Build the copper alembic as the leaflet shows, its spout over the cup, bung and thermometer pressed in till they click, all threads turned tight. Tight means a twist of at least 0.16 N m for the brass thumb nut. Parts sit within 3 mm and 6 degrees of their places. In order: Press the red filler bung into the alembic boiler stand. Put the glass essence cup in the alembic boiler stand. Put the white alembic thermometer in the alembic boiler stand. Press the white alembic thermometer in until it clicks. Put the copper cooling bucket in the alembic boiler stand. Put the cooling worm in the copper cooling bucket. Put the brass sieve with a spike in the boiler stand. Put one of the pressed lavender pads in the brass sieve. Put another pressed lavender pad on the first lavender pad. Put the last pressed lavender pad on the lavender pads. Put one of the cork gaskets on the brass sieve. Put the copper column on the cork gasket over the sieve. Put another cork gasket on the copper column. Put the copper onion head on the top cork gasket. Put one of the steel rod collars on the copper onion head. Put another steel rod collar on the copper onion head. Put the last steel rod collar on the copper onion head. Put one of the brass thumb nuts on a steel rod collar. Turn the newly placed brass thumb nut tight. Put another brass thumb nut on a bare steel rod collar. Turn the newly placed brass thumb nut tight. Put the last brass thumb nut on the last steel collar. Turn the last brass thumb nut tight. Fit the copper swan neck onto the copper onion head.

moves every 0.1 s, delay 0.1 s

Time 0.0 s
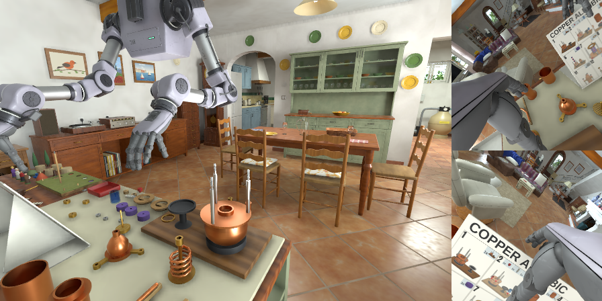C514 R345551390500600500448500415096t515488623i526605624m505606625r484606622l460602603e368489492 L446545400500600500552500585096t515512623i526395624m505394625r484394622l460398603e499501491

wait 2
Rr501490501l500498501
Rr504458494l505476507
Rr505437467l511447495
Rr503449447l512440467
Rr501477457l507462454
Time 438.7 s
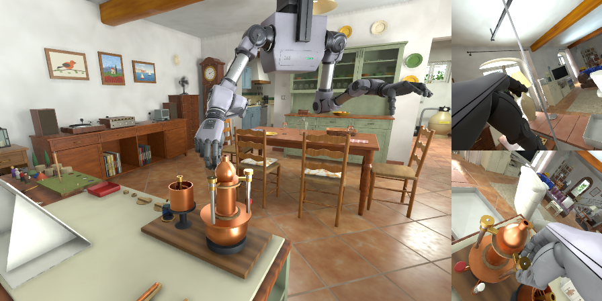C514 R491553413499600500477500403021t516527625i522564626m505563626r489540566l473538559e493509519 L675512468490571430469565570096t515512623i526395624m505394625r484394622l460398603e648520591

Rt500514496i499493498m500494497r500500497l500500497
R500500500500507499500t501518494i499491497m500492496
R500500499500528499500t501516495r500500497
R500500498500548499500t501516495i499490497m500491497r500500497l500500498
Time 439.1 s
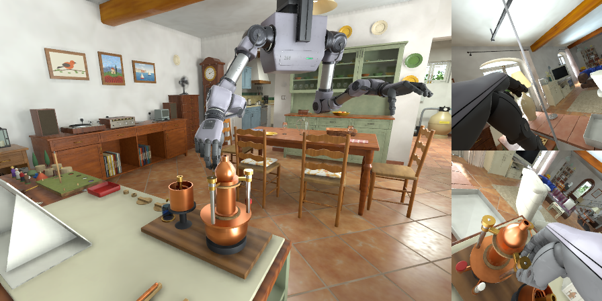C514 R491554413500600500469500405019t515529624i522564625m505563625r489540563l473538557e497510518 L675512468490571430469565570096t515512623i526395624m505394625r484394622l460398603e647520591

R500500498500557500500m500492497l500500498
R500500499500560500500t502517495r500500497l500500498
R500500499501560501500t503518495i499492498l500501498
R500500500501558501500r500501497l500501498
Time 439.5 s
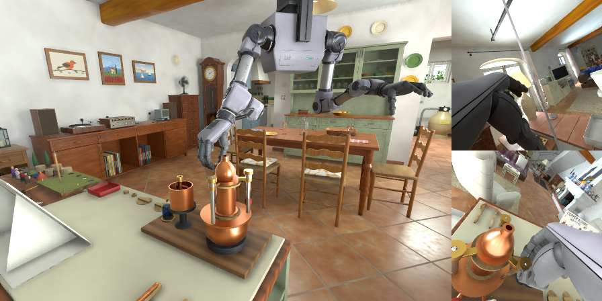C514 R491554413502600499415501448019t514528624i522562625m505562625r489540560l473538555e512513508 L675512468491571430469565570096t515512623i526395624m505394625r484394622l460398603e647520591

R501500500501559501500
R500500500501559500500t503512497i500495498m500495498r500500499l500500499
R500500499501557500500t500503500i500499500m500499500r500499501l500500501
R501499500501549500500t500499500i500501500m500500499
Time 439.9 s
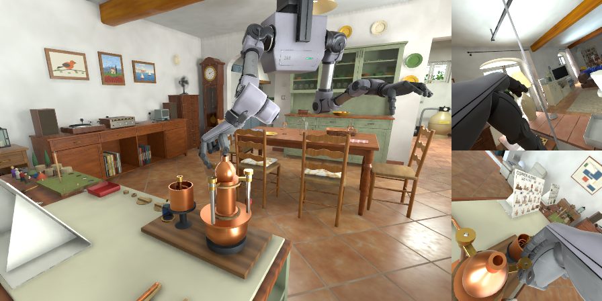C514 R491554413501600499407501537019t514528624i522563625m505563625r488541558l473538553e526500483 L675512468490571430469565570096t515512623i526395624m505394625r484394622l460398603e647520591

R501499500500515500500m500500499
R501500500500477500500t501499500m500500499r500500501
R501502502501452500500t500498500i500500499
R501501500500444500500t500495500i500503500m500502500
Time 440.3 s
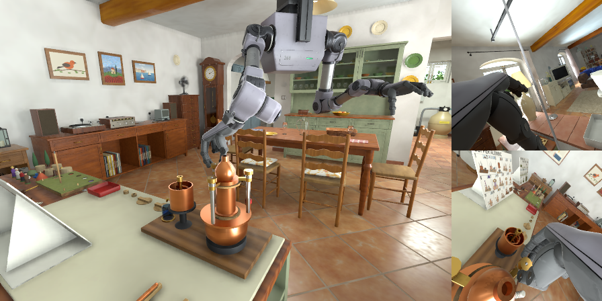C514 R491553413500600499413501550023t514527624i522564625m505565625r489540559l473539554e526499481 L675512468490571430469565570096t515512623i526395624m505394625r484394622l460398603e647520591

R500500499500442500500i500503499m500503500
R500500500500442500500t500498500i500503500m500503500
R500500500500442500500m500502500
R500500500499442500500t502501500i500502500r500500505l500499505
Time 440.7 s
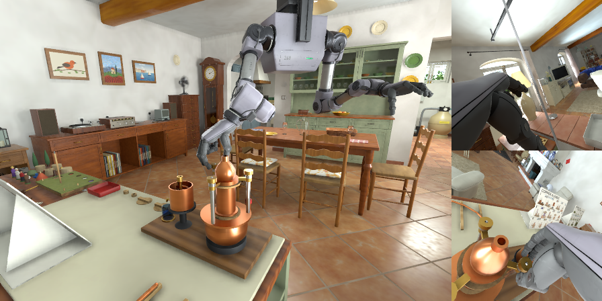C514 R491553413500600500408500461030t513523624i522568625m505568625r489540559l473539554e514513507 L675512468490571430469565570096t515512623i526395624m505394625r484394622l460398603e648520591

R500500500499441499500t502505500i500498500m500497500r500500507l500499506
R499500501500442499500t501505500i500496500m500496500
R499499500500470499500t500505500m500496500
R499499499499515499500t500501500i500496500m500496500
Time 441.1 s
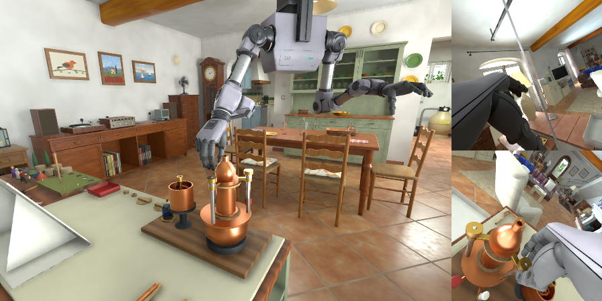C514 R491554413500600501465501406024t515527624i522566625m505566625r489540566l473538560e496510518 L675512468490571430469565570096t515512623i526395624m505394625r484394622l460398603e648520591

R501501499499547499500t500499500i500496500m500496500
R501501499500558500500i500496500m500496500
R500501500500559500500t500505499i500499500m500499499
R500501500500561500500t501512497i500497499m500496498r500500498l500500498
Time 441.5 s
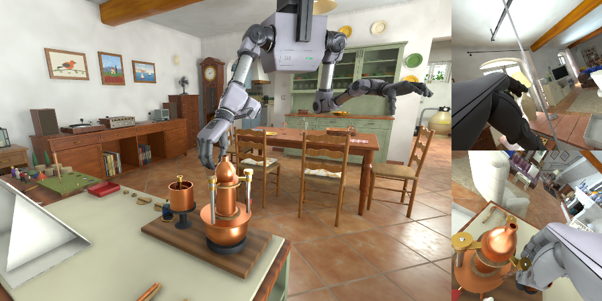C514 R491553413501600500423501436023t515526625i522563625m505563626r489540566l473538560e509513511 L675512468491571430469565570096t515512623i526395624m505394625r484394622l460398603e647520591

R500501501501559500500t502518496i500494498m500493497r500500497
R500500500501561500500t502516496i499493498m500492497l500500498
R500500501501557501500t501506499i500497499m500496499r500499500l500501500
R500500501501554501500t500498500i500501500m500499500r500500502l500500502
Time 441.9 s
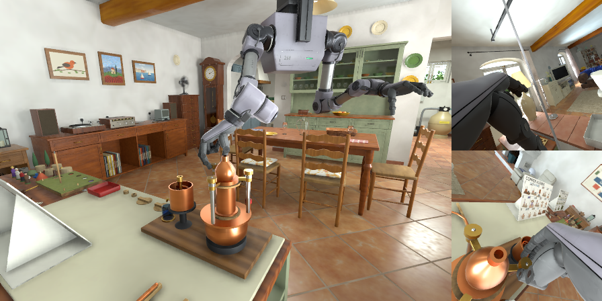C514 R491554412501600498404501527019t515529624i522563625m505564625r489540564l473538558e525502486 L675512468490571430469565570096t515512623i526395624m505394625r484394622l460398603e647520591

R501500501501536500500m500501500
R501500501501499500500t500498500i500501500
R501501501501466500500t500498500i500501500m500500499
R501502502501448500500t500497500i500501500m500501499
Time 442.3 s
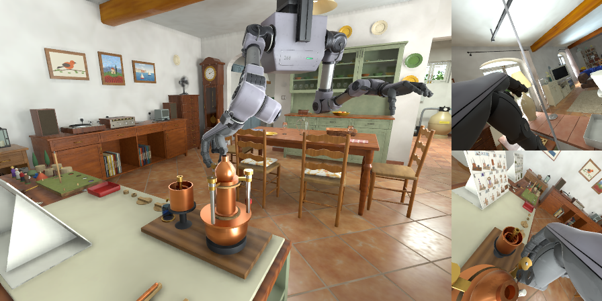C514 R491553412500600498418501557023t515527624i522565625m505567626r489540566l473538560e527496479 L675512468490571430469565570096t515512623i526395624m505394625r484394622l460398603e647520591

R500500500500443500500i500502500m500503500
R499500500500441500500i500502500
R500500501500441500500i500502500
R499500501500441500500i500502500
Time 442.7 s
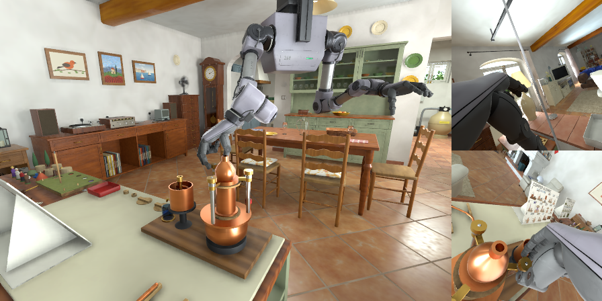C514 R491554413500600500401500483028t515525624i522567625m505569625r489540566l473538560e520511499 L675512468490571430469565570096t515512623i526395624m505394625r484394622l460398603e648520591

R500500500499442499500t500502500i500498500m500498500
R500500499499442499500t500505500i499495500m500495500
R499499500499445499500m500495500
R499499500499464499500t500504500i499494500m500495500
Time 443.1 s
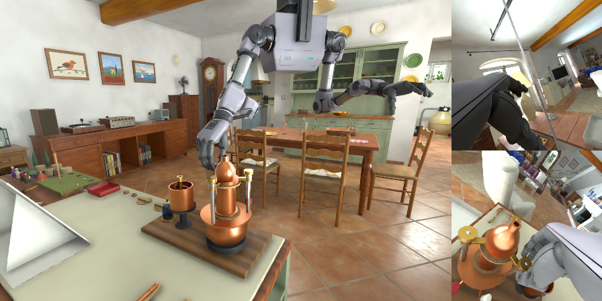C514 R492554413500600501456500410023t515527624i522565626m505566625r489540566l473538560e497510518 L675512468490571430469565570096t515512623i526395624m505394625r484394622l460398603e648520591

Rt500499500i500499500m500499500
R501500499500498499500t500507499i500496499m500498499l500500499
Rt501513496i499493497m500495497r500500497l500500497
Ri500494498
